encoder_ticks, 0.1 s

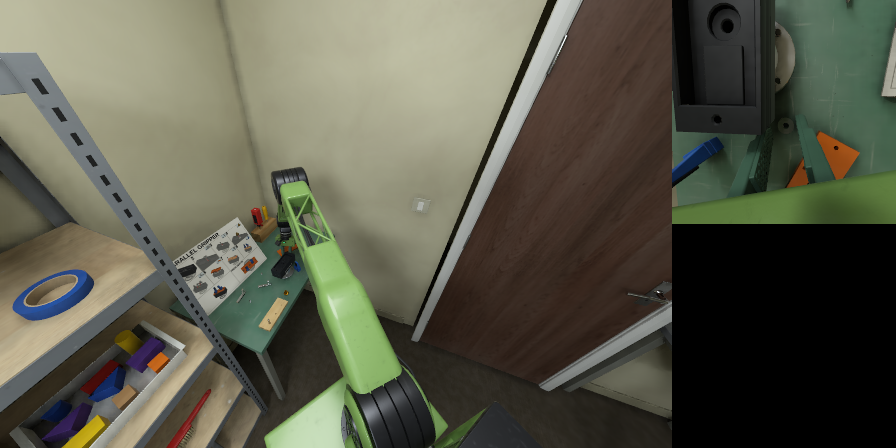R joints 10 73 73 12 50 -158, 957 -115 22, -24 20 -95, 64 76 0, 30. Torso joints 868. Base. Camera 13 148 1002, 66 -43 -61, -54 -84 0
2158,2877,2882,2181,2619,248,30,868,0,0,2048

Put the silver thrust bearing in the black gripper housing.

2156,2885,2881,2183,2611,246,30,868,0,0,2048
